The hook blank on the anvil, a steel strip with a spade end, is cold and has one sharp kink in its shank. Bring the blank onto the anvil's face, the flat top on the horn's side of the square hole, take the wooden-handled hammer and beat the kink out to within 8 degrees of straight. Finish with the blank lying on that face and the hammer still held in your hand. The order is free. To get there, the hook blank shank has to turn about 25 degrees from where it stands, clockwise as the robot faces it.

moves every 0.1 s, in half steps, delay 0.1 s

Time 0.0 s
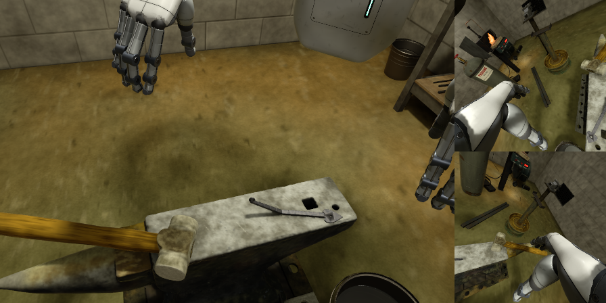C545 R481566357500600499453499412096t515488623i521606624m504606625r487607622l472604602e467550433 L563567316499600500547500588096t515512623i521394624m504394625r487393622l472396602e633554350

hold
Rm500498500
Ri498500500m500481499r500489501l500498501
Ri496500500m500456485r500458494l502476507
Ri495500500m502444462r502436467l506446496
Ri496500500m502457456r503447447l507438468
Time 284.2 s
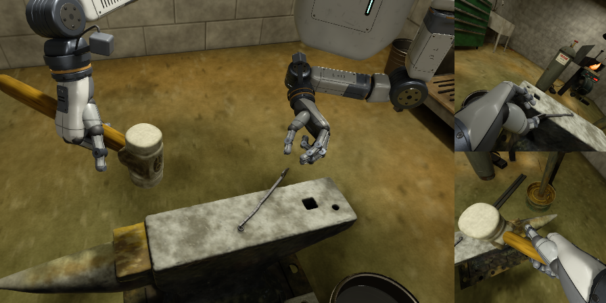C545 R456606355548585521457544421000t564597578i521533577m505530564r489529557l473533562e472555425 L544628375446539425419501558023t515472624i524434626m506434626r490460566l479461559e615608417

L496530495t500498500i500502500e491500516
L491522486t500494499i500504499m500504499l500500499
L487514479t500502500i500499500m500499500l501500500
L484508478t500495499i500503499m500503499r500500499l500500499
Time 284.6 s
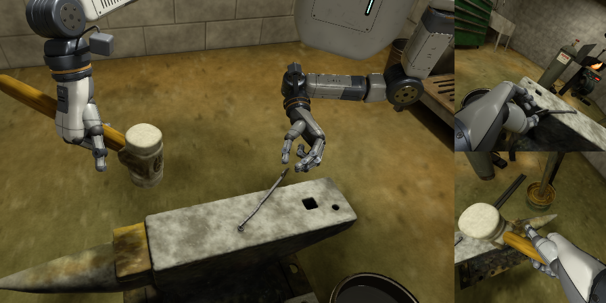C545 R456606355548585521457544421000t564597578i521533577m505530564r489529557l473533562e472555425 L542633373447539425418501558014t515467624i524438625m506438625r490460566l479461559e612609419

L484502478t500502501i500499501m500499501r500500501l500500501
L487500481
L491498486m500498501
L495498491
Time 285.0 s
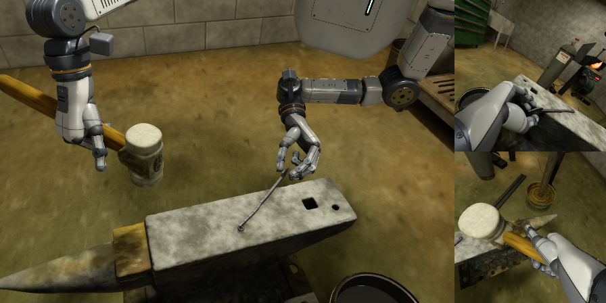C545 R456606355548585521457544421000t564597578i521533577m505530564r489529557l473533562e472555425 L539634368447539425418501558017t515469625i524437626m506437626r490460566l479461560e609609417

hold
hold
hold
Lt500494500i500507500m500506500
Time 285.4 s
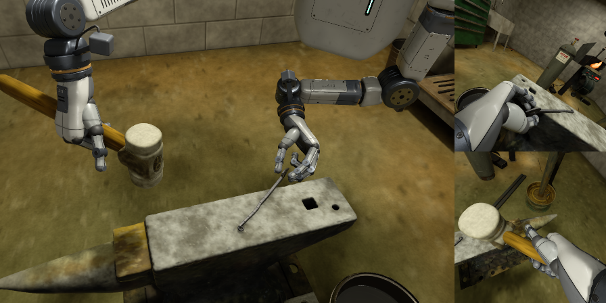C545 R455606355548585521457544421000t564597578i521533577m505530564r489529557l473533562e472555425 L538634368447539425418501558017t515469625i524437626m506437626r490460567l479461560e609609416

hold
Lt500494500i500507500m500506500
Lt500494499i500508499m500506499
Lt500495500m500506500
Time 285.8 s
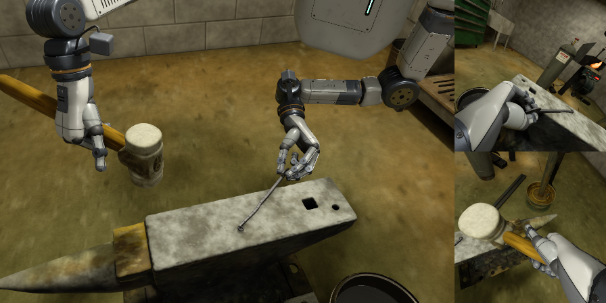C545 R456606355548585521457544421000t564597578i521533577m505530564r489529557l473533562e472555425 L538634368447539425418501558003t515463625i524445626m506444625r490460567l479461560e609609416

Lt500495500m500505500
Lt500494498i499504499m500502499r500500499l500500499
Lt502481492i497509496m499507495r500500497l500500498
Lt504470485i495515493m499512492l501500497
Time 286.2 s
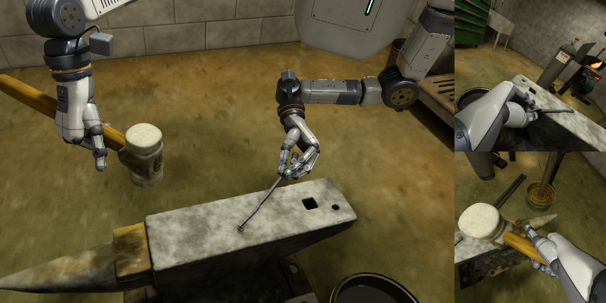C545 R456606355548585521457544421000t564597578i521533577m505530564r489529557l473533562e472555425 L538634368447539425418501558000t515461625i524448626m506446625r490460566l478461559e609609416

Lt504468483i495517492m498514491r500500497
Li496518492m498515492r500500497l501499497
hold
Lr499500497l500500498
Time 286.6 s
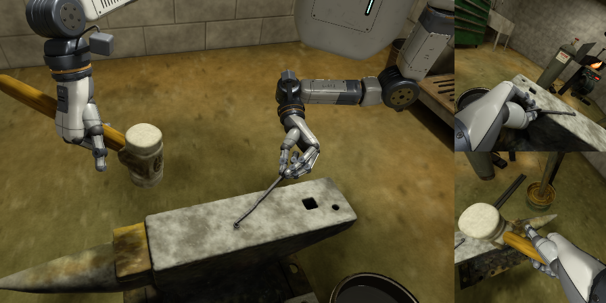C545 R456606355548585521457544421000t564597578i521533577m505530564r489529557l473533562e472555425 L538634368447539425418501558000t515459624i524448626m509447625r491460562l479460556e609609416

L500494500t504469484m496515491r499500497l500500498
L500486500
L500482500499500496500r500499497l500499498
L501484502494502487500
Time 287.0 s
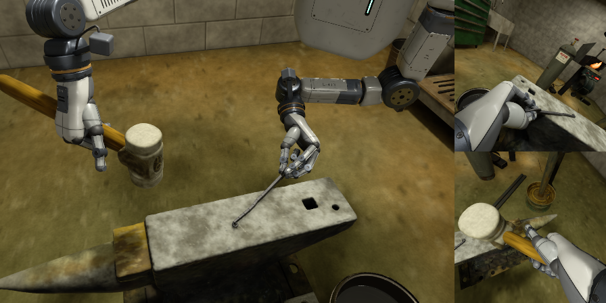C545 R456606355548585521457544421000t564597578i521533577m505530564r489529557l473533562e472555425 L538632368448540425418502558000t514459624i524448626m504447625r490460559l479460554e609609416

L498484501487504481500t506469484m501515492r500499498l500499498
L500486500481504475500
L502488499476504472500
L503494501476504472500t504469484r500499499l500499499
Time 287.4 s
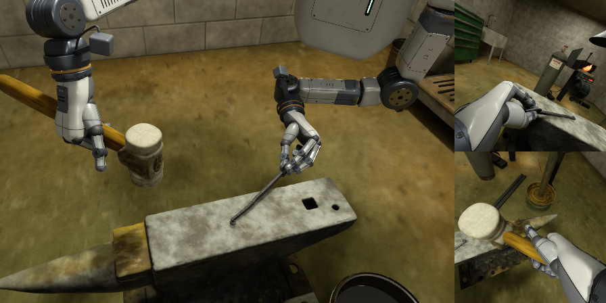C545 R456606355548585521457544421000t564597578i521533577m505530564r489529557l473533562e472555425 L538629368453539421422524558000t516460624i524448626m509447625r490459557l478459552e608609415

L503496501478504472500
L501498502478504472500
L500498500476504472500
L500498500476504472500
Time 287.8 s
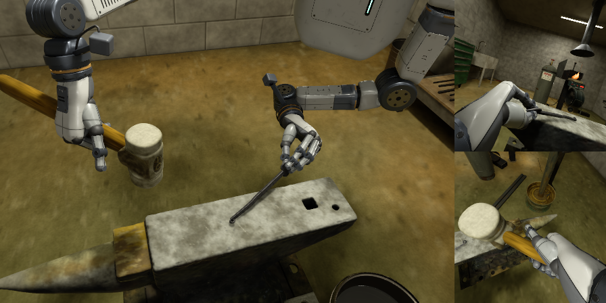C545 R456606355548585521457544421000t564597578i521533577m505530564r489529557l473533562e472555425 L539629367458534416432550554000t515459624i524448626m509447625r490458556l478458551e606608413

L503498501476504472500
L503500501476504472500
L502500499476506474500
L502498499476504474500t505469484m496516491r500499499e501500497
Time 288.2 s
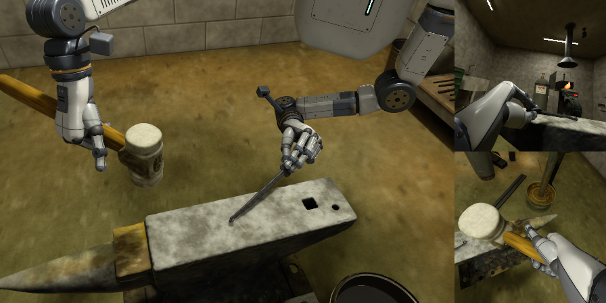C545 R455606355548585521457544421000t564597578i521533577m505530564r489529557l473533562e472555425 L539628367462527412446571545000t515459624i524448626m509447625r490458556l478458551e605608411

L503500501474504473500
L503500501474504473500
L504500499476504474500
L502500499476504474500m501515492
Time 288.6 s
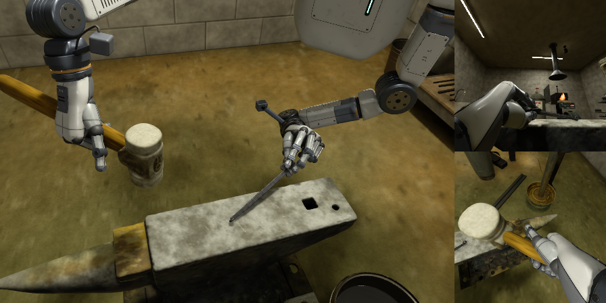C545 R456606355548585521457544421000t564597578i521533577m505530564r489529557l473533562e472555425 L539628367464517408464588531000t515460624i524448626m504447625r490457556l478458551e606608409

L503500501475504475500
L503500501474504473500
L504502499474504473500
L504502499475502475500
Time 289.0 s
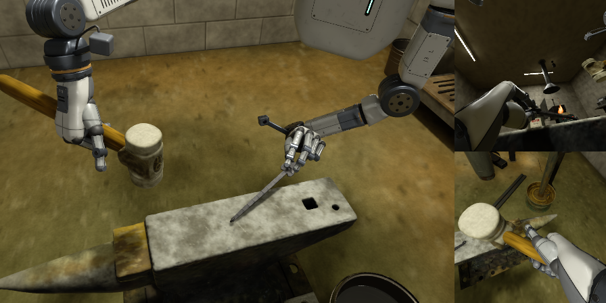C545 R456606355548585521457544421000t564597578i521533577m505530564r489529557l473533562e472555425 L540628367463506407484598513000t515460624i524448626m503447625r490457556l478458551e606608406

L502500499476502479500
L502500499479502482500
L502500499487502487500
hold
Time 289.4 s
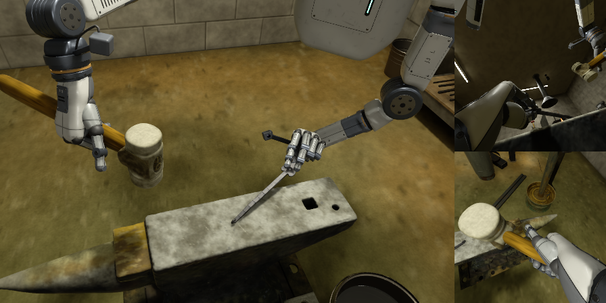C545 R456606355548585521457544421000t564597578i521533577m505530564r489529557l473533562e472555425 L540628366462498407498600499000t515460624i524448626m503447625r490457556l478458551e606608404

L501498502497500499500
hold
hold
hold
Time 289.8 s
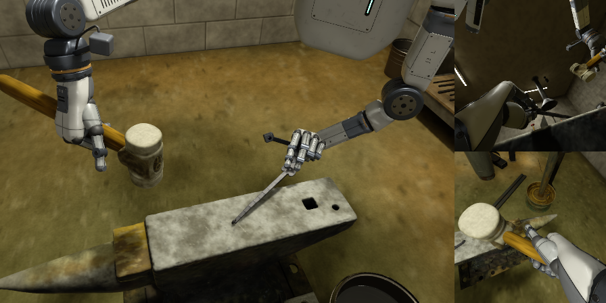C545 R456606355548585521457544421000t564597578i521533577m505530564r489529557l473533562e472555425 L540628366462497407498600497000t515460624i524448626m503447625r490457556l478458551e606608404

R500490500 L501500502
R500492500 L501502502
R500494500 L502504499t505469484i495518491m502515490
R500494500 L502504499e504506499
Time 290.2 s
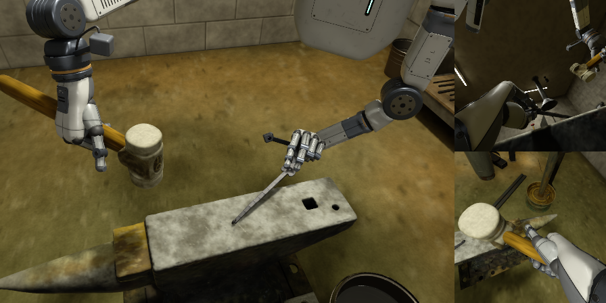C545 R456607355548585521457544421000t564597578i521533577m505530564r489529557l473533562e472555425 L540629366462497407498600498000t515459624i524448626m503447625r490457556l478458551e606608404

R500494500 L500504500e506510498
R500496500 L501506502e504508499
R498496501 L501506502e500506500
R498498501 L503506501e500508500
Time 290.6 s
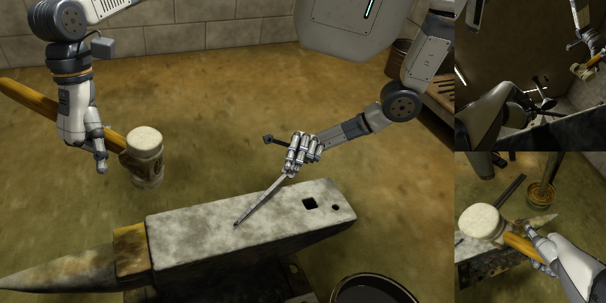C545 R455608355548585521457543421000t564597578i521533577m505530564r489529557l473533562e472557425 L540630366462497407498600498000t515459624i522447626m504448624r490457556l478458551e606610404

R500498500 L500508500e500508500
R502498499 L501508502t504470485i496520491m501514492e500510500
R500498500 L501508502e502510499
R498500501 L502508499e502510499
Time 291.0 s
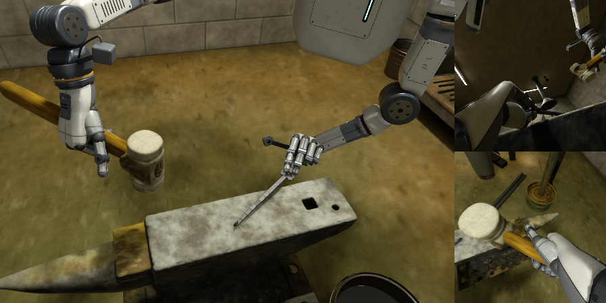C545 R456610355548585521457544421000t564597578i521533577m505530564r489529557l473533562e472559425 L540632367462497407498600498000t515460624i524448626m506447625r490457556l478458551e606612404

R500500500 L500510500e500510500
R501498497 L501510502e500508500
R500498500 L501508502t503469484i494518491m498513493e500508500
R498498501 L500506500e502508499
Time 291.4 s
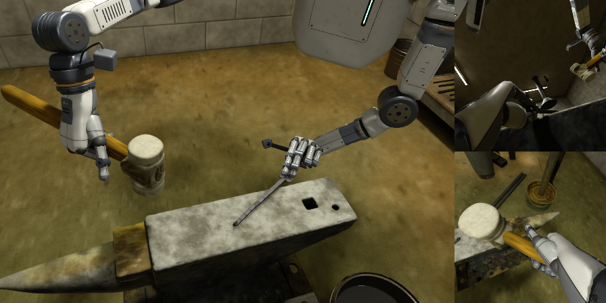C545 R455612355548585521457544421000t564597578i521533577m505530564r489529557l473533562e472561425 L540634366462497407498600497000t515460624i525449626m507447625r490457556l478458551e606614404

R500498500 L500506500e502508499
R500496500 L503506501e502506499
R500494500 L503506501e500504500
R500494500 Le500504500
